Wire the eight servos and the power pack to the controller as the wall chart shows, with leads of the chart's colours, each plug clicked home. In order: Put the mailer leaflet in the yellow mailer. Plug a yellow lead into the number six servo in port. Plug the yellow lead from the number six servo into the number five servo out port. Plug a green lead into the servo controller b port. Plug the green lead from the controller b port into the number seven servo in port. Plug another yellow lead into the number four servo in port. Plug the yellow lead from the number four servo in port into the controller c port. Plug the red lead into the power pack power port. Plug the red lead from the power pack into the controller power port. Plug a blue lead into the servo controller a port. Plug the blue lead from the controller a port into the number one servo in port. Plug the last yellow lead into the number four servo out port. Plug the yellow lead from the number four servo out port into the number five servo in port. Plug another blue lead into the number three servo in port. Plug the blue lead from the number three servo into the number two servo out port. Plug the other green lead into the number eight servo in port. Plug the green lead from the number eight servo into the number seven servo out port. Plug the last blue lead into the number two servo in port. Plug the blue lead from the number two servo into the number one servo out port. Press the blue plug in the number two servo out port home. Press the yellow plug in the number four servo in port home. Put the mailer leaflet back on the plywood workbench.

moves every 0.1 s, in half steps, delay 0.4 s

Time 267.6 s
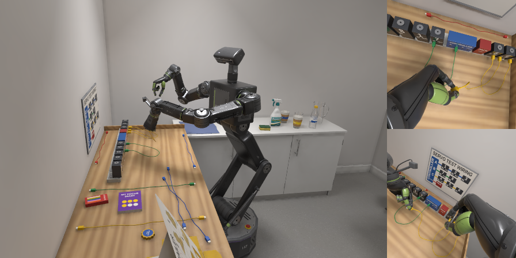C520 R442609721488593466409476467007t515531625i515563626m507543574r490540566l479539560e489631787 L438652670517563576563434540001t519465625i516444626m506455563r490457556l478458551e515614607

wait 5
L504496498
hold
hold
L504498498
hold
Rt500496500i500504500
R500494496503498503500
R497492493507496506500 Lt499488496
R490486487512494512500
R483482482515490517500
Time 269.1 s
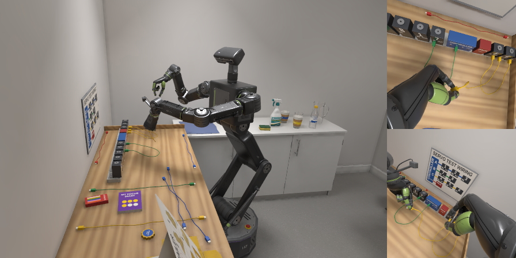C520 R442609721488593466409476467007t515531625i515563626m507543574r490540566l479539560e489631787 L438652670516562577563433541001t519465625i516444626m506455563r490457556l478458551e515613607

R478478477519488522500
R475476474521488526500
R475476474520488528500
R476478472520486528500
R477484469518484529500
